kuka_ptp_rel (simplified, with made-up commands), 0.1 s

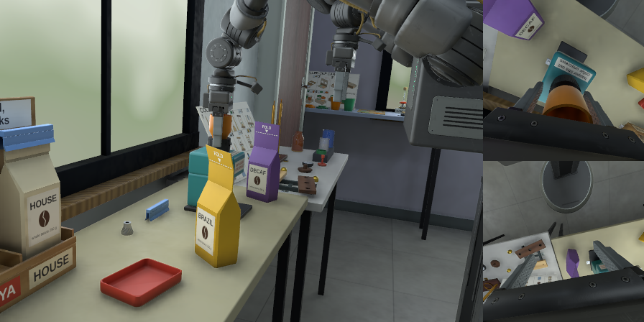R joints 118 15 -75 144 -79 33 -135, 300 -104 306, 0 0 -100, 0 100 0, 110. L joints 119 -4 -138 85 -42 33 -165, 568 55 182, 0 0 -100, -23 97 0, 76. Torso joints 695. Base. Camera 190 1073 364, 29 -93 -21, -95 -31 7

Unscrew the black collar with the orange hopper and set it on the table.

R: PTP_REL {A1 -0.01, A2 0.00, A3 -0.02, A4 -0.05, A5 -0.03, A6 -0.01, A7 -0.07}
L: PTP_REL {A1 -0.02, A2 -0.01, A3 -0.02, A4 -0.05, A5 0.00, A6 0.03, A7 -0.03}
